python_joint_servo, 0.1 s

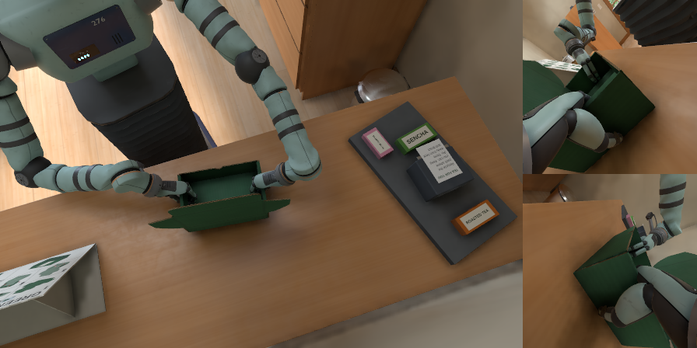R joints 36 25 -42 102 53 -69 1, 478 -12 16, 31 -2 -95, 36 93 10, 5, tips 10 30 103, 18 47 104, 3 49 103. L joints 67 31 -50 30 143 -106 -74, 561 199 18, -4 -12 -99, 32 94 -12, 4, tips 11 -29 104, 19 -45 104, 3 -46 104. Torso joints 249. Base. Camera 842 67 983, -31 15 -94, 51 86 -3
right.servo_j([0.628, 0.433, -0.728, 1.788, 0.918, -1.204, 0.023])
right.gripper.move(0.005)
right.move_thumb(0.010, 0.030, 0.103)
right.move_index(0.018, 0.047, 0.104)
right.move_middle(0.003, 0.049, 0.103)
left.servo_j([1.168, 0.547, -0.878, 0.518, 2.502, -1.855, -1.286])
left.gripper.move(0.004)
left.move_thumb(0.011, -0.029, 0.104)
left.move_index(0.019, -0.045, 0.104)
left.move_middle(0.003, -0.046, 0.104)
torso.move(0.249)
base.move(0.000, 0.000, 0.000)

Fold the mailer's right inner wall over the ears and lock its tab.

right.servo_j([0.641, 0.445, -0.705, 1.739, 1.047, -1.187, -0.020])
right.gripper.move(0.000)
right.move_thumb(0.014, 0.046, 0.097)
right.move_index(0.017, 0.039, 0.100)
right.move_middle(0.003, 0.048, 0.103)
left.servo_j([1.174, 0.538, -0.877, 0.498, 2.505, -1.863, -1.291])
left.gripper.move(0.000)
left.move_thumb(0.014, -0.044, 0.099)
left.move_index(0.017, -0.033, 0.099)
left.move_middle(0.004, -0.040, 0.100)
